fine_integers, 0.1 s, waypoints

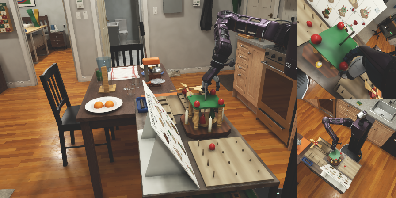R 414 -140 166, -25 -3 -97, 96 11 -26, 34, tips 13 16 105, 20 62 105, 5 63 105, -8 34 53, -18 33 49. Base. Camera 792 913 617, -5 -91 -40, -100 8 -5
41430,-14010,16571,-19717,-22038,2893,3410,1266,1580,10461,1960,6244,10501,514,6256,10506,-797,3396,5259,-1767,3254,4868,0,0,0

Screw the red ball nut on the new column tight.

41448,-14006,16490,-10913,-28247,3731,3411,1253,1603,10458,1957,6292,10503,568,6257,10507,-797,3388,5420,-1738,3249,4918,1,-15,7
